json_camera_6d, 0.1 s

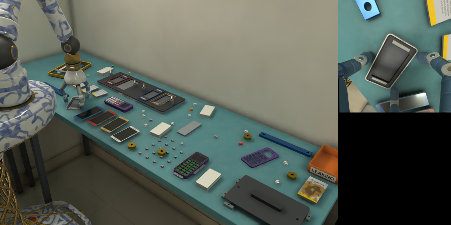R -400 -55 1432, -3 86 51, 100 4 -2, 89, tips 0 -53 147, 45 26 147, -45 26 147. Base. Camera 1516, 2 -86 -51
{"arm": {"position": [-0.400, -0.055, 1.432], "rotation": [0.037, -0.514, 0.857, 0.999, 0.041, -0.019], "gripper": 0.089, "thumb": [0.000, -0.053, 0.147], "index": [0.045, 0.026, 0.147], "middle": [-0.045, 0.026, 0.147]}, "base": [0.000, 0.000, 0.000]}

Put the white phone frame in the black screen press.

{"arm": {"position": [-0.400, -0.049, 1.435], "rotation": [0.028, -0.514, 0.858, 0.999, 0.037, -0.010], "gripper": 0.089, "thumb": [0.000, -0.052, 0.147], "index": [0.045, 0.026, 0.147], "middle": [-0.045, 0.026, 0.147]}, "base": [0.000, 0.000, 0.000]}
